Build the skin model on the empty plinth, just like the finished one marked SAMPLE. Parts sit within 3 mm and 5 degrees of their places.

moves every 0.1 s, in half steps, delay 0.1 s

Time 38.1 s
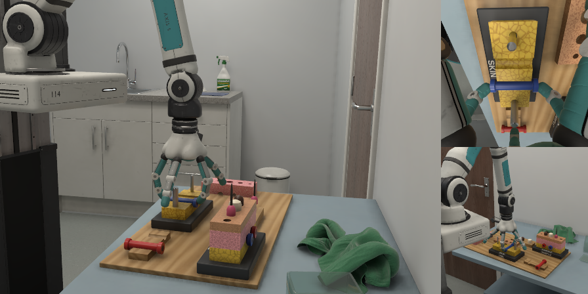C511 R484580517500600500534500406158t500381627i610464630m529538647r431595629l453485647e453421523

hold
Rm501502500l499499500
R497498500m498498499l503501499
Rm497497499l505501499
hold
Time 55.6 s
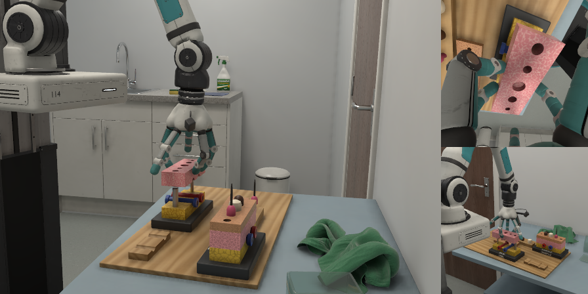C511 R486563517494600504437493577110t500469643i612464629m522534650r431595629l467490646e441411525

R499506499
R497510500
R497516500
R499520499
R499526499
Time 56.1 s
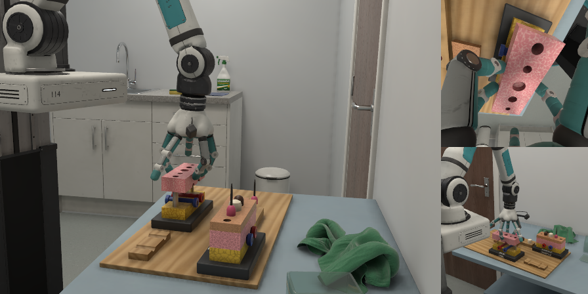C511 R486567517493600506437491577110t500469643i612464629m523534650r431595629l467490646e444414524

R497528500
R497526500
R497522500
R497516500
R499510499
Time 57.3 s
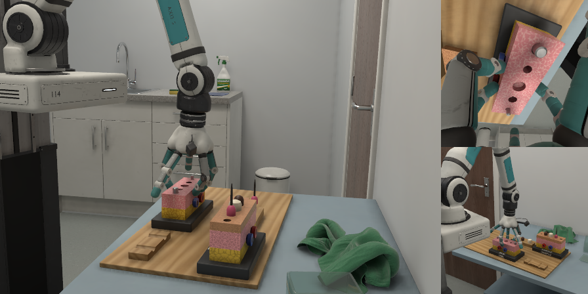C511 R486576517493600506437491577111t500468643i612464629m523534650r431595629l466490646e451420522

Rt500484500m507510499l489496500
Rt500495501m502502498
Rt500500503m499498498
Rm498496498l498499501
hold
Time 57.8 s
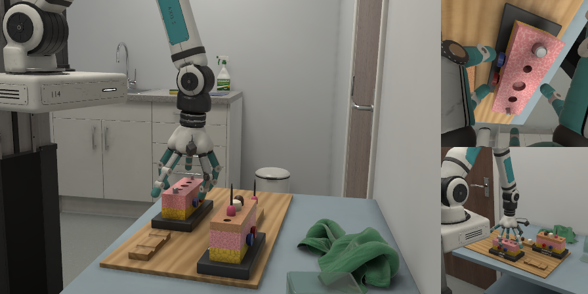C511 R486576517493600506437491577131t500448645i612464629m530542648r431595629l452485646e451420522

Rt500502500
hold
hold
R501484501t500501500
R508468506
R528456523497498497500
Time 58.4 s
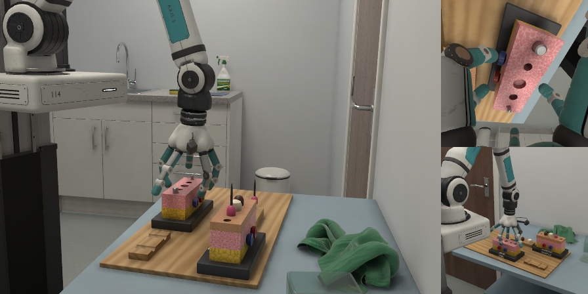C511 R487574517493600506437491577128t500450646i612464629m528540647r431595629l451485647e451419523

R553454541496498496500
R573466558496496496500
R587488567497496494500
R588516569497496494500
R581538564496496493500
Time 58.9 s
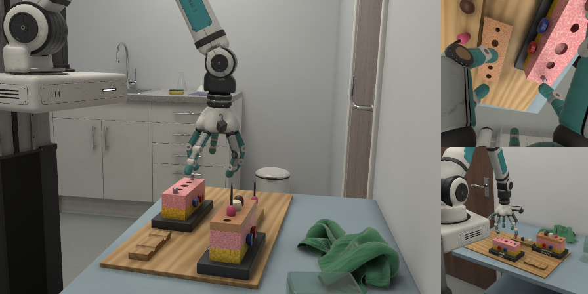C511 R505567531497600502435496576128t500451646i612464629m528540647r431595629l451485647e450417532

R562560549
R541572533499498496500
R520562517
R505540506
R497518500
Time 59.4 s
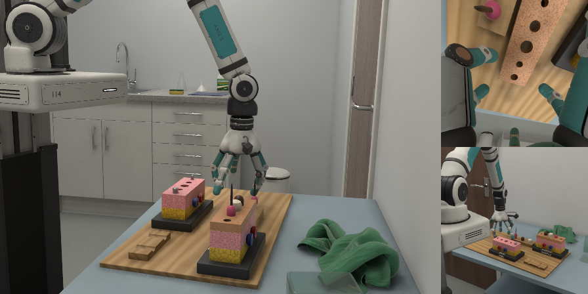C511 R518583541499600500433500574128t500451646i612464629m528540647r431595629l451485647e464432539

hold
hold
R497512500
R497526500
R497530500
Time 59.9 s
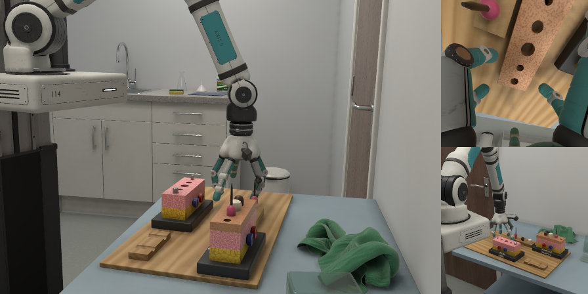C511 R518586541500600500433500575128t500451646i612464629m528540647r431595629l451485647e466434539

R499526499
R497516500
hold
hold
hold
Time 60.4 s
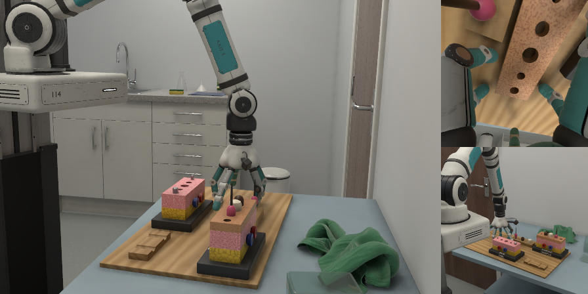C511 R518591541500600500433500575128t500451646i612464629m528540647r431595629l451485647e469439539

R499498499t500496500m494491500l510503500
Rt500514500m493490500l512503500
Rm493490500l512503500
Rm495492500
Rm496494499
Rt500507497m493490498l505502499
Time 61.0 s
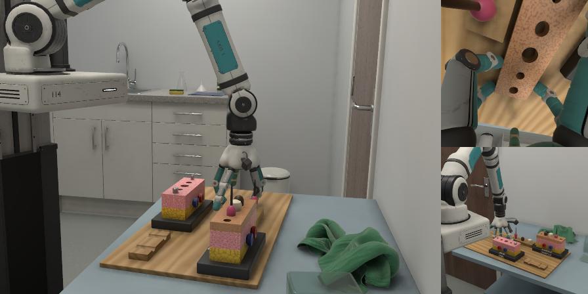C511 R518591541500600500433500575113t500462647i612464629m522531648r431595629l463488647e469439539

Rt500509495m492487496l507503498
Rt500510495m491486495l509504498
Rt500512494m491485494l510505497
Rt500514493l510505496
Rt500515493m492485494l510506496
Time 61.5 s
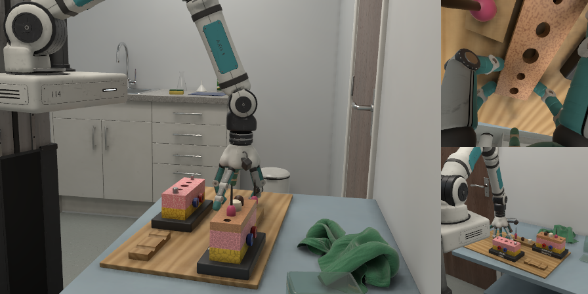C511 R518591541500600500433500575111t500465644i612464629m522531648r431595629l465489647e469439539

hold
R497496500
R497482500
R496462498499502499500
R493432495499510499500
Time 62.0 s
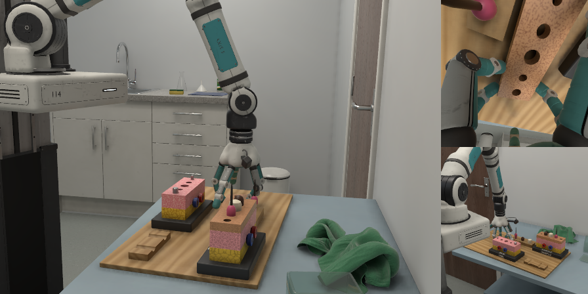C511 R518589541500600500433500575110t500469643i612464629m524534649r431595629l468491645e468438539

R489408491500522500500
R478400482500546500500
R470406473500568500500
R464426468500582500500
R461444465500590500500
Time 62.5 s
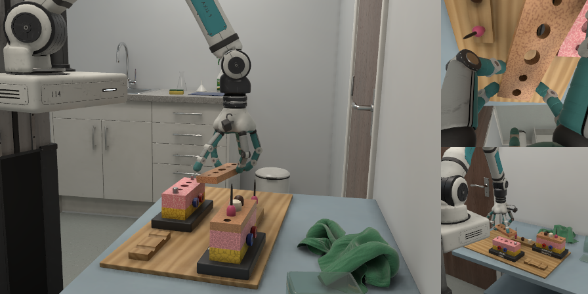C511 R513566537501600500469500595110t500469643i612464629m524534649r431595629l468491645e455421537

R461462465501592501500
R461472465501592501500
R461480465499592501500
R461484465499592501500
R461490465500592500500
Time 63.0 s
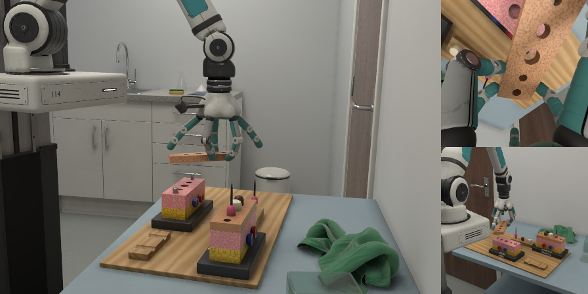C511 R503558527500600500552500586110t500469643i612464629m524534649r431595629l468491645e444412532

R460494464500592500500
R458498465500592500500
R459500467500592500500
R461504465501592501500
R461508465501592501500
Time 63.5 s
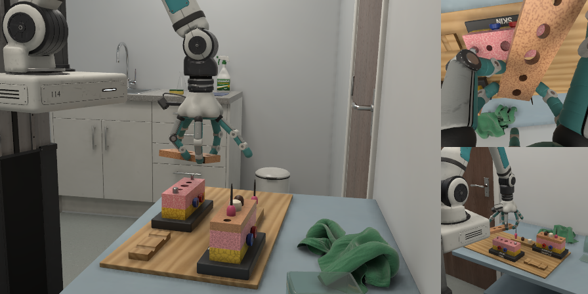C511 R492557518501600500599499516110t500469643i612464629m524534649r431595629l468491645e438409528

R461512465500592500500
R459516467500590500500
R464518468500584500500
R469520471500574500500
R476522479500554500500
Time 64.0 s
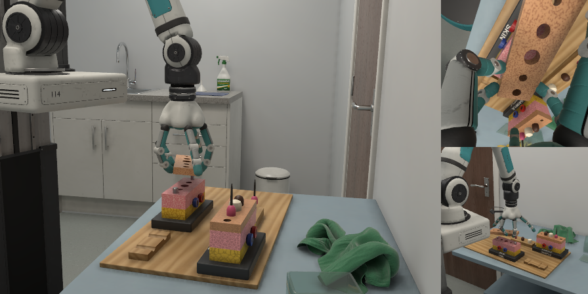C511 R483562509500600500579500438110t500469643i612464629m524534649r431595629l468491645e436409523

R484520488500534500500
R490510495
R496502498500504500500
hold
hold
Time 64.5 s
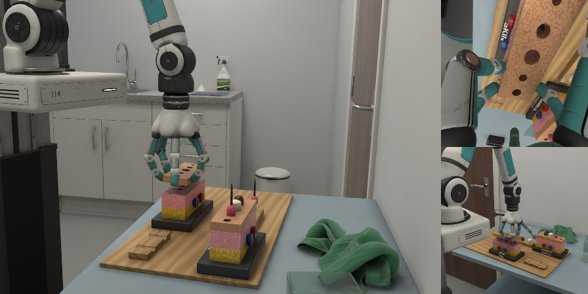C511 R480566507500600500563500422110t500469643i612464629m524534649r431595629l468491645e439411521

R496500501500500494500
R494504503499502490500
R491506502501502489500
R491506502501502489500
R494504500499502490500
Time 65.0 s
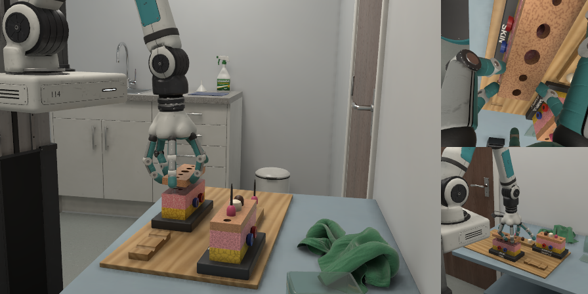C511 R480567507506600500562496422110t500469643i612464629m524534649r431595629l468491645e438410521

R494502500
R497506500500500497500
R497514500
R497514500501500499500
R497510500
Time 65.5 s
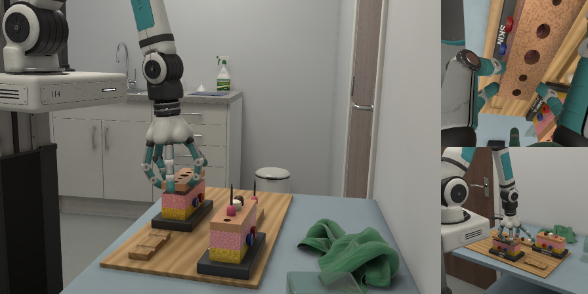C511 R479570508510600499561493421110t500469643i612464629m524534649r431595629l468491645e439411520

R497506500
R497506500
hold
hold
R499498499
hold
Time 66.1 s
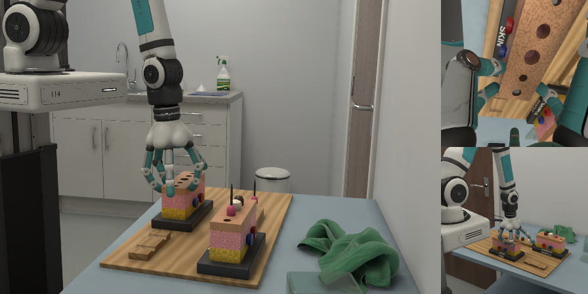C511 R479572508510599500561493421110t500469643i612464629m524534649r431595629l468491645e442413519

Rt500491500m502502500r500499500l490497500
Rt500484500m503504500r507490509l484495503
Rt500482500m504505500r509487511l483495503
Rt500490500m503504500r510487511l483494502
Rt500500502m500500499r510486509l483494501
Rt500504503r511486508l483493500
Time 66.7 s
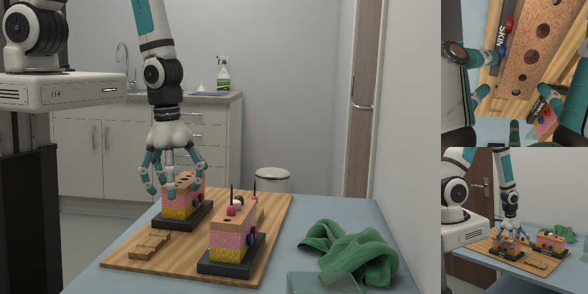C511 R479572508510599500561493421115t500452643i612464629m527538649r440582640l449485648e442413519

Rt500503503m499498498r511485507l483493499
Rr511485506l483493498
Rt500500501r511485505l483494496
Rr509487503l483494495
Rr507490501l483494494
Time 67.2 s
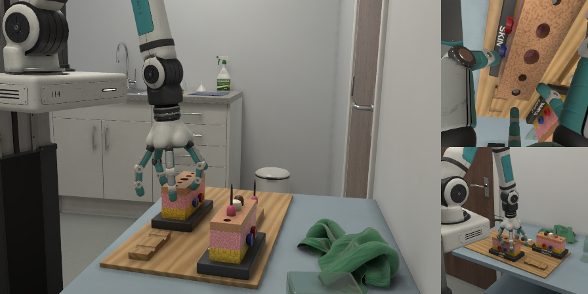C511 R479572508510599500561493421093t500455646i612464629m526536647r456560650l424475646e442413519

Rr505493500l483494493
Rr504494499l484495492
R497496500r504495499l487496493
R499482499r504495499l490497495
R504464499500498500500r504495498l493498496
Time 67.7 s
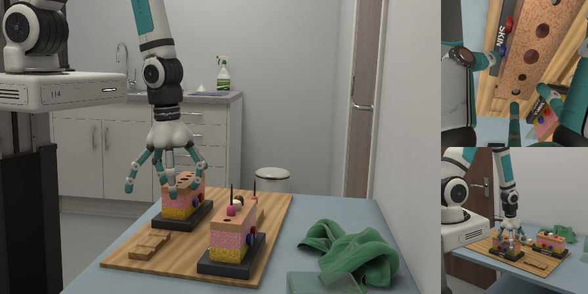C511 R479571508510599500561494421084t500455646i612464629m526536647r464549650l400467636e441413519

R523448498499490501500r503495498l494498497
R548444500498482504500r503495498l494498497
R582466499498474507500r503496498l495498497
R608494498498466507500l495499497
R616524498498462507500l497499498
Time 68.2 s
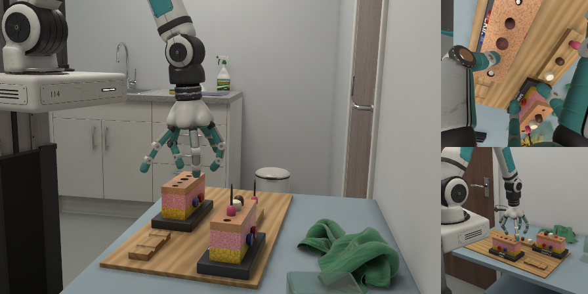C511 R493561508507600500573495432078t500455646i612464629m526536647r469542647l391464631e437410522

R612540496498462507500
R599552497500466506500
R584556498501472504500
R555550499500482503500
R530536500500490500500
